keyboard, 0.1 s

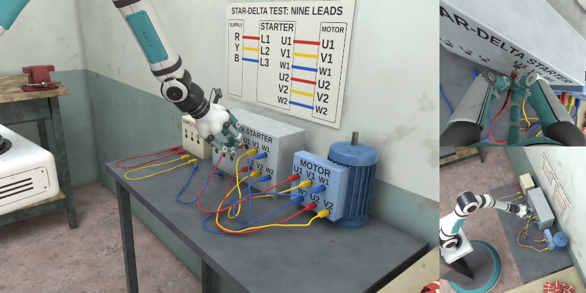R 43 356 973, 60 74 31, 24 20 -95, 6, tips 0 -11 142, 5 -3 138, 6 7 140, -2 13 142, -11 -8 142. Base. Camera 493, 0 35 94, 100 0 0

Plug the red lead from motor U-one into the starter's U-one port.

> d1 f2
